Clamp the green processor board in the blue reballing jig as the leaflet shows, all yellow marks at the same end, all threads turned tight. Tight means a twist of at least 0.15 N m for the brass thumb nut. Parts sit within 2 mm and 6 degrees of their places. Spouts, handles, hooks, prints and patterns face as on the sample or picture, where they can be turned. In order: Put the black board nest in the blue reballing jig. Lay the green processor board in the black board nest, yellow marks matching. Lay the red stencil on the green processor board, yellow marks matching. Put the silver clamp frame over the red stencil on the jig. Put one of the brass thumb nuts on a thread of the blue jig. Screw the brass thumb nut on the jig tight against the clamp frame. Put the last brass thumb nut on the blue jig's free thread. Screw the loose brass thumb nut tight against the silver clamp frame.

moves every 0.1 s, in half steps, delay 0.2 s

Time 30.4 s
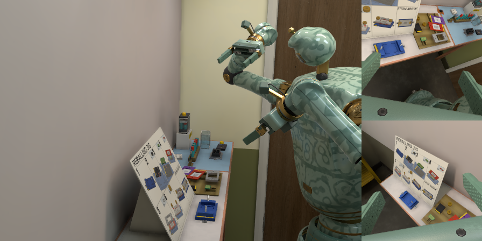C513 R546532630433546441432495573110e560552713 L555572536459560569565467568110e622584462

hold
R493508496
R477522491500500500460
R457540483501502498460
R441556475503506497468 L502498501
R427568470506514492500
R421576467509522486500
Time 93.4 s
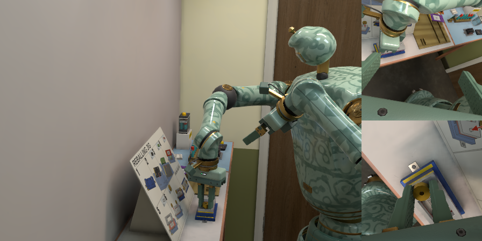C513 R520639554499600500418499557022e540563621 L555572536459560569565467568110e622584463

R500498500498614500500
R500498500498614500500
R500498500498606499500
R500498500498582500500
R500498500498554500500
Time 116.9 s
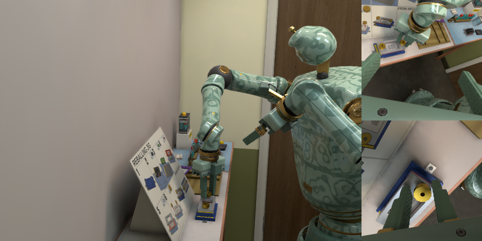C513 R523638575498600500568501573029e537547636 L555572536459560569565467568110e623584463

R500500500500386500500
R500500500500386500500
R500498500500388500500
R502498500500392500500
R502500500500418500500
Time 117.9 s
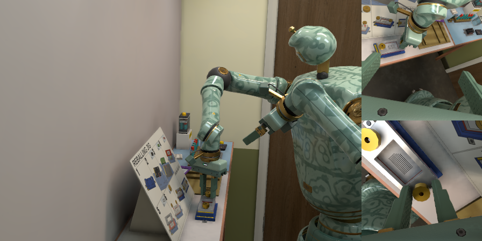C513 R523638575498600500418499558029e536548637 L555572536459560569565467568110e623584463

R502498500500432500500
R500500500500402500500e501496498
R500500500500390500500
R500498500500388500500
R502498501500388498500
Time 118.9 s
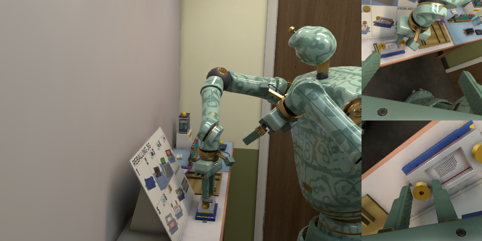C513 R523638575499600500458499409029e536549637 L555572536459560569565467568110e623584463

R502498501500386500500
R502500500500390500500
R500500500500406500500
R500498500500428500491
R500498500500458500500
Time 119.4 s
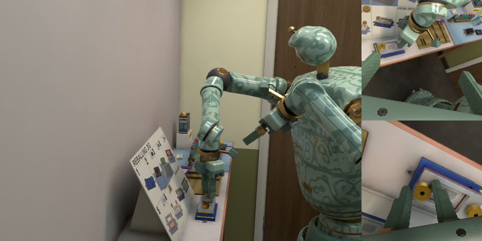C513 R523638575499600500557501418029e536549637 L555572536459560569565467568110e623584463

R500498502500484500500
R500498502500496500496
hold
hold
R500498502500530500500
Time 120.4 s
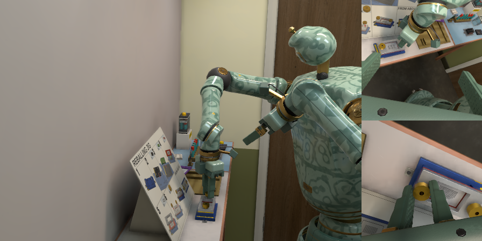C513 R523638575499600500537500407022e536549637 L555572536459560569565467568110e623584463

R500500502500614500500
R500500502500614500500
R500500502500614500500e503494493
R500500502500614500500
R500500502500614500500
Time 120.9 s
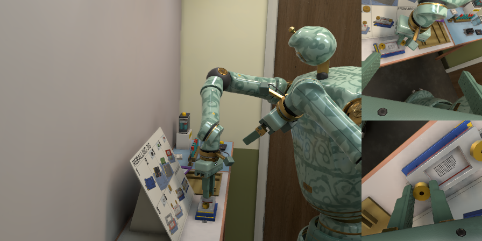C513 R523638575499600499436499423022e536549638 L555572536459560569565467568110e623584463

R500500502500614500500
R500500500500614500500
R500500500500614500500
R500500500500614500500
R499500502500612500500
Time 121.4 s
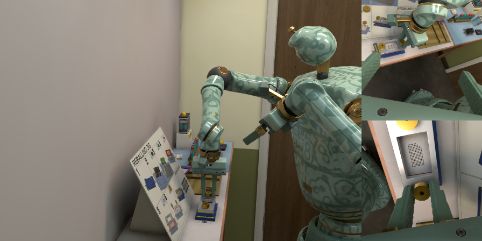C513 R523638575498600499402499521022e536548637 L555572536459560569565467568110e623584463

R499500502500614500500
R499500502500610500500
R499500502500582500500
R498500500500552500500
R499500502500540500500
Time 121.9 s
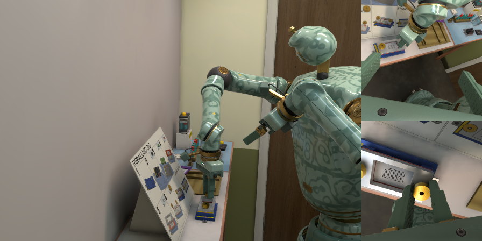C513 R523638575498600499468500595022e536548637 L555572536459560569565467568110e623584463

R499500502500538500500e503494493
R499500502500536500500
R499500502500536500500
R499500502500538500500
R499500502500538500500
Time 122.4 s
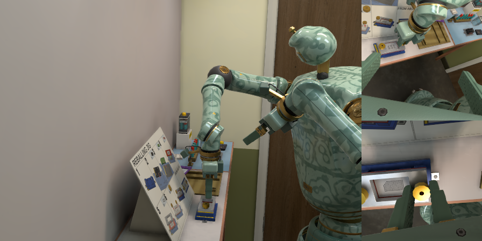C513 R523638575498600500506501600022e537547636 L555572536459560569565467568110e623584463

R499500502500538500500
R499500502500538500500
R499500502500536500500
R499500502500542500500
R499500502500570500500
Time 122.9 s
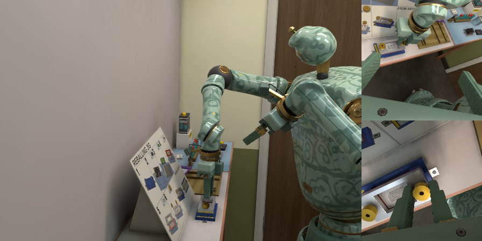C513 R523638575498600500541501591022e537547636 L555572536459560569565467568110e623584463

R499500502500598500500
R499500502500610500500
R499500502500606500500
R499500502500576500500
R499500502500542500500
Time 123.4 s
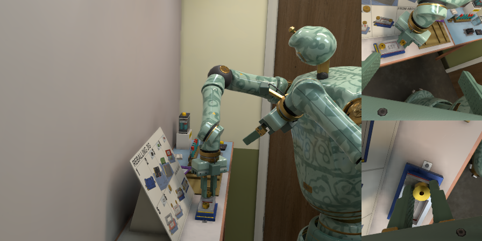C513 R523638575499600500594502534022e537547636 L555572536459560569565467568110e623584463

R499500502500524500500
R499500502500522500500
R499500502500522500500
R499500502500520500510
R499500502500514500507
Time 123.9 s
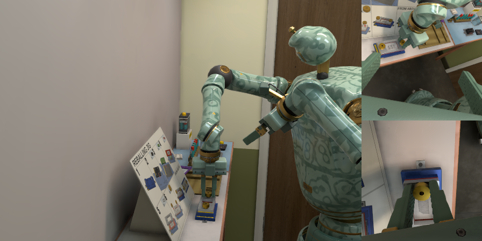C513 R523638575499600500600501497022e537546635 L555572536459560569565467568110e623584463

R502500501500504500500
R502498500500474500500
R500498500500442500500
R500498500500416500500
R502498500500396500500
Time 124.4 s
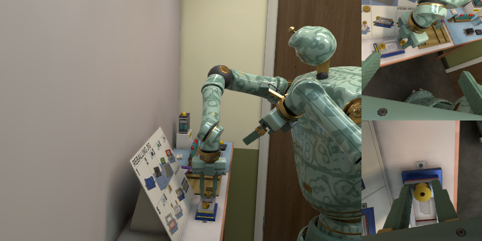C513 R523639575499600500600501503029e537546636 L555572536459560569565467568110e623584463

R502498500500388500500
R502500501500386500500
R500500502500388500500
R500500500500386500500e502496500
R500498500500386500500
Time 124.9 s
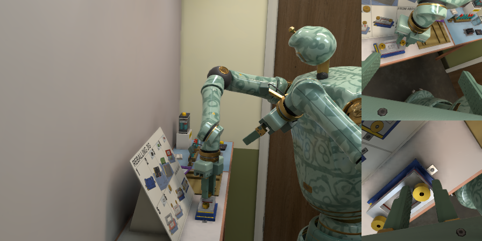C513 R523639575499600500552501585029e537547636 L555572536459560569565467568110e623584463

R502498500500386500500
R502500500500388500500
R500500502500388500500
R500498502500386500500
R500498500498386500500
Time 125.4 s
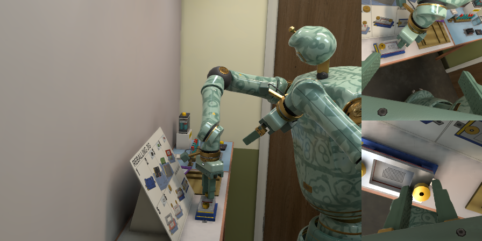C513 R523639575498600500449499586029e537548636 L555572536459560569565467568110e623584463

R500500500500386498500
R502500500500388500500
R502498500500386500500
R500498500500386500500
R500498500500388500500
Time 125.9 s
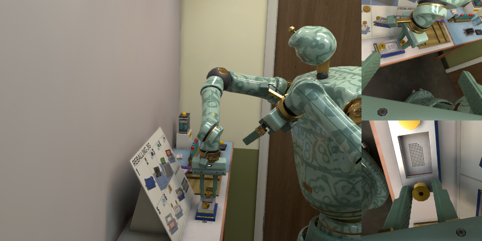C513 R523639575499600500400499496029e536549637 L555572536459560569565467568110e623584463

R500498500500388500500
R502498501500386500500
R502500501500386500500
R500500500500388500500
R500498500500388500500
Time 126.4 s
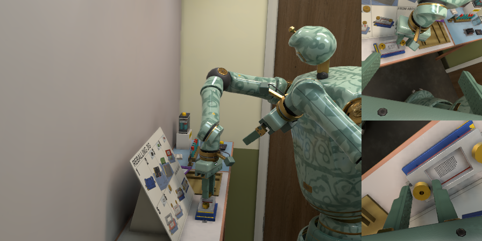C513 R523638575498600500457499410029e536549637 L555572536459560569565467568110e623584463

R500498500500386500500
R502500501500390500500
R502500501500406500500e501496496
R500498500500428500490
R500498500500458500500
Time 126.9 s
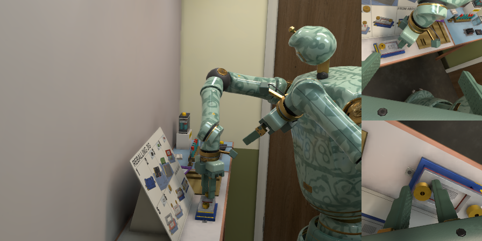C513 R523639575499600499557500418029e536549638 L555572536459560569565467568110e623584463

R498498500500484500500
R498498500500496500500
R498498500500500500496
hold
hold
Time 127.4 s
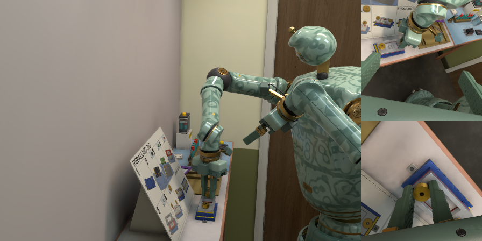C513 R523639575499600499577500437022e536549637 L555572536459560569565467568110e623584463

R498498500500530500500
R498498500500562500500
R498498500500588500500
R498498500500606500500
R498498500502614500500
R499498502502616500500
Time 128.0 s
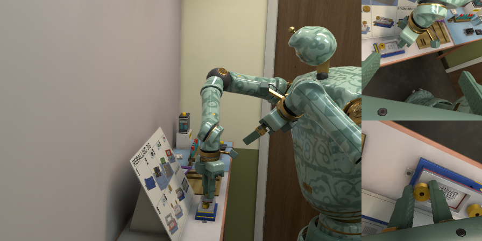C513 R523639575499600499537500407022e536549637 L555572536459560569565467568110e623584463

R499498502500616500500
R499498502500616500500e503492495
R499498502502616500500
R499498502502618500500
R499498502502616500500
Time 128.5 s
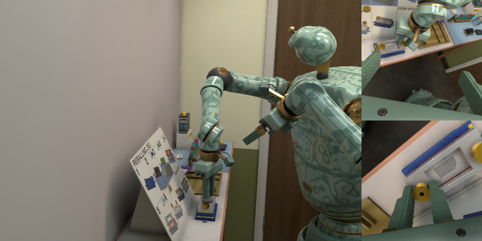C513 R523639575499600499436499423022e536549637 L555572536459560569565467568110e623584463

R499498502502616500500
R499498502502616500500
R499498502500616500500
R499498502500616500500
R500498502500618500500
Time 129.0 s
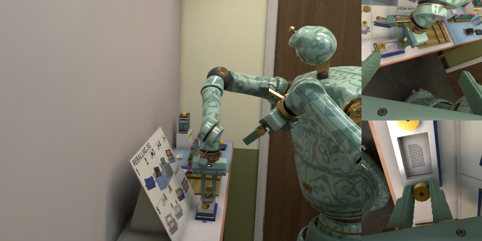C513 R523639575498600499402499520022e536548637 L555572536459560569565467568110e623584463

R500498502500616500500
R500498502500616500500
R500498502500616500500e501498496
R500498502500616500500
R500498502500614500500
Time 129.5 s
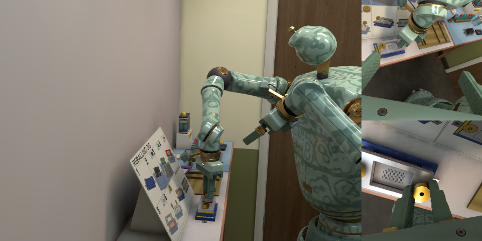C513 R523639575498600500472500596022e536548637 L555572536459560569565467568110e623584463

R500498502500608500500e502494500
R500498502500580500500
R500498502500552500500
R500498502500540500500
R500498502500538500500
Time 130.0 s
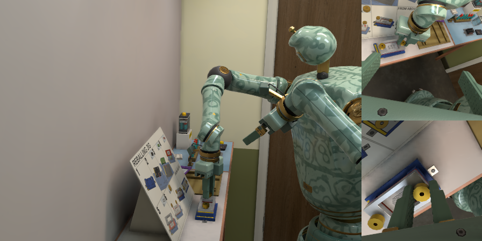C513 R523639575498600500559501581022e537547636 L555572536459560569565467568110e623584463

R500498502500538500500
R500498502500538500500
R500498502500538500500
R500500502500538500500
R500500502500536500500
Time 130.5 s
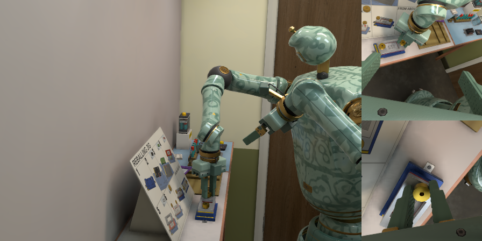C513 R523639575498600500584501554022e537547636 L555572536459560569565467568110e623584463

R500500502500536500500
R500500502500538500500
R500500502500540500500
R500500502500550500500e503494493
R500500502500556500510
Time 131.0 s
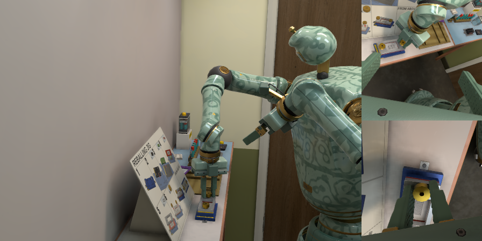C513 R523639575499600500598501521022e537547636 L555572536459560569565467568110e623584463

R500500502500538500507
R500500502500512500500
R500498500500478500500
R502498500500444500500
R502498500500416500500
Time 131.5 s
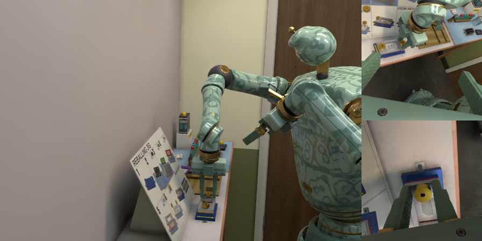C513 R523639575499600500600501492029e537546635 L555572536459560569565467568110e623584463

R500498500500398500500
R500498500500392500500
R500500500500390500500
R502500500500388500500
R502498500500390500500
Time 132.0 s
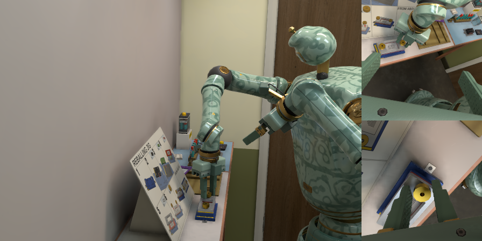C513 R523639575498600500571501571029e537547636 L555572536459560569565467568110e623584463

R500498502500390500500
R500500502500390500500
R500500500500390500500
R500498500500390498500
R502498500500390498500
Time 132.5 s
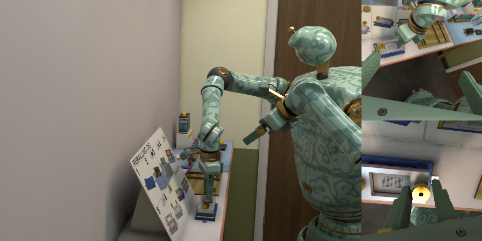C513 R523639575498600500473499596029e536548636 L555572536459560569565467568110e623584463

R502500500498390500500
R502498500498388500500
R500498502500388500500e501496498
R500498502500390500500
R500498500500392500500
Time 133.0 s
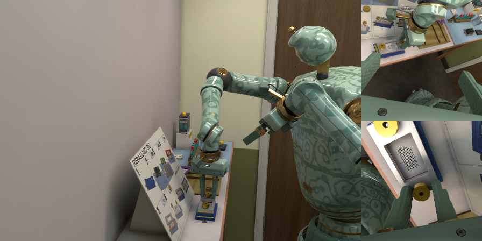C513 R523639575499600499403499524029e536549637 L555572536459560569565467568110e623584463

R500500500500390500500
R502500500500388500500
R502498500500388500500
R500498500500390500500
R500500500500390500500
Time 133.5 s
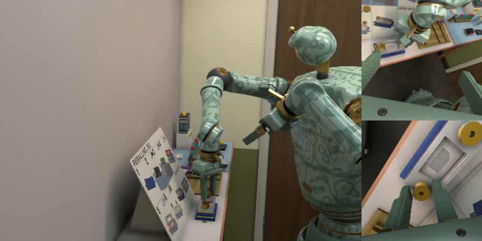C513 R523639575499600500431499428029e536549637 L555572536459560569565467568110e623584463

R500500502500394500500
R502498501500408500500
R502498500500428500491
R500498500500458500500
R500500502500484500500
